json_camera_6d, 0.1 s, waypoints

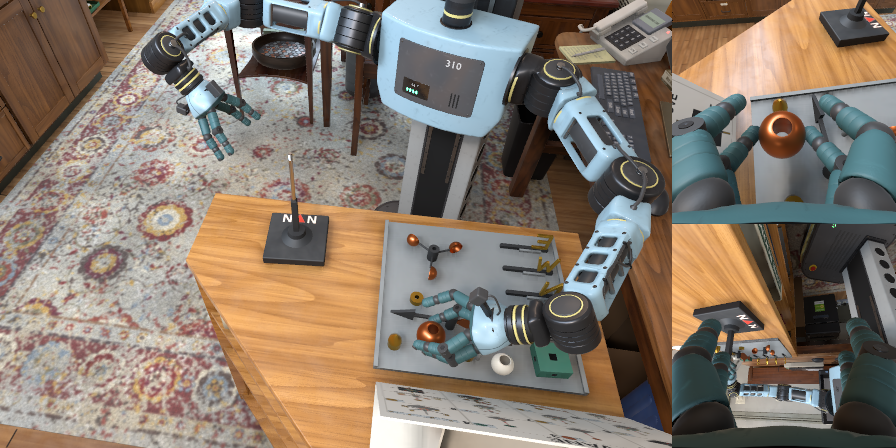R -221 -202 1059, 60 67 44, 33 -71 62, 112, tips 19 -66 131, 19 66 131, -19 66 131, -19 -66 131. L 160 178 799, -81 16 57, 29 -72 63, 66, tips 18 40 131, 19 -42 131, -19 -31 133, -19 28 133. Base. Camera 1584, 1 -66 -75
{"right": {"position": [-0.221, -0.202, 1.059], "rotation": [-0.728, 0.232, 0.645, 0.329, -0.708, 0.625], "gripper": 0.112, "thumb": [0.019, -0.066, 0.131], "index": [0.019, 0.066, 0.131], "middle": [-0.019, 0.066, 0.131], "ring": [-0.019, -0.066, 0.131]}, "left": {"position": [0.160, 0.178, 0.799], "rotation": [-0.511, -0.674, -0.533, 0.294, -0.720, 0.629], "gripper": 0.066, "thumb": [0.018, 0.040, 0.131], "index": [0.019, -0.042, 0.131], "middle": [-0.019, -0.031, 0.133], "ring": [-0.019, 0.028, 0.133]}, "base": [0.000, 0.000, 0.000]}

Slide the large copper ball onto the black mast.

{"right": {"position": [-0.222, -0.202, 1.059], "rotation": [-0.725, 0.226, 0.650, 0.337, -0.707, 0.621], "gripper": 0.112, "thumb": [0.019, -0.066, 0.131], "index": [0.019, 0.066, 0.131], "middle": [-0.019, 0.066, 0.131], "ring": [-0.019, -0.066, 0.131]}, "left": {"position": [0.102, 0.083, 0.790], "rotation": [-0.498, -0.706, -0.505, 0.370, -0.699, 0.613], "gripper": 0.066, "thumb": [0.019, 0.040, 0.131], "index": [0.019, -0.042, 0.132], "middle": [-0.019, -0.019, 0.131], "ring": [-0.019, 0.016, 0.131]}, "base": [0.000, 0.000, 0.000]}
